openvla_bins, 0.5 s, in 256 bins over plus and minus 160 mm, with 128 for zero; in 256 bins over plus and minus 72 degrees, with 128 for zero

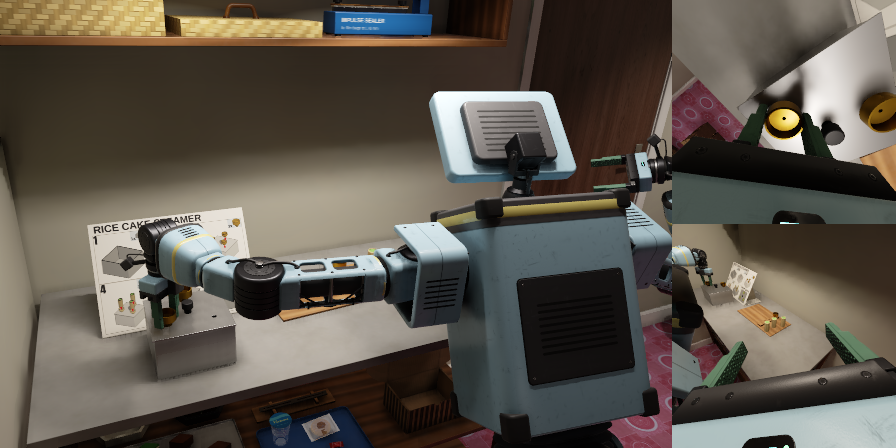R 694 -127 1443, -91 7 41, 27 -65 71, 110. L -400 221 1283, -4 93 37, 37 -33 87, 46. Base. Camera 1642, 4 -92 -38

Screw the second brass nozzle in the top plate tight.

128 128 128 128 128 128 255 128 128 128 124 225 166 88 128 128 128
